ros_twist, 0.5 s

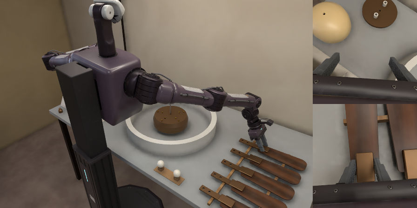R 604 -516 36, 5 -50 -87, -99 -10 0, 39. L 362 434 235, 44 31 -84, 59 -81 1, 110. Base. Camera -466 -842 944, 58 62 -53, 71 -70 -4

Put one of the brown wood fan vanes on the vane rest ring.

right_twist: {linear: {x: 0.000, y: 0.012, z: 0.068}, angular: {x: 0.01, y: -0.01, z: 0.04}}
right_gripper: {position: 0.000}
left_twist: {linear: {x: 0.000, y: 0.000, z: 0.000}, angular: {x: 0.00, y: 0.00, z: 0.00}}
left_gripper: {position: 0.110}
cmd_vel: {linear: {x: 0.000, y: 0.000}, angular: {z: 0.000}}
